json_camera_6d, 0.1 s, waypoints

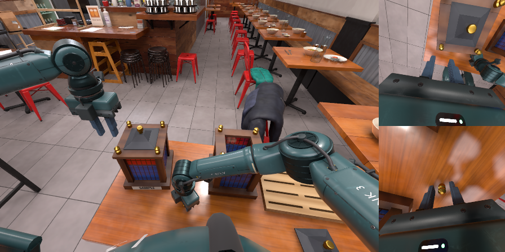R -15 294 598, 0 75 66, 54 55 -64, 36. L -240 16 459, 0 75 66, 99 7 -8, 32. Base. Camera 635, 0 -75 -66
{"right": {"position": [-0.015, 0.294, 0.598], "rotation": [0.842, -0.357, 0.404, 0.539, 0.551, -0.637], "gripper": 0.036}, "left": {"position": [-0.240, 0.016, 0.459], "rotation": [0.101, -0.658, 0.746, 0.995, 0.065, -0.077], "gripper": 0.032}, "base": [0.000, 0.000, 0.000]}

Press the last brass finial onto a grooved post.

{"right": {"position": [-0.016, 0.294, 0.597], "rotation": [0.842, -0.356, 0.404, 0.539, 0.553, -0.636], "gripper": 0.036}, "left": {"position": [-0.239, 0.016, 0.459], "rotation": [0.101, -0.658, 0.746, 0.995, 0.065, -0.077], "gripper": 0.032}, "base": [0.000, 0.000, -0.001]}
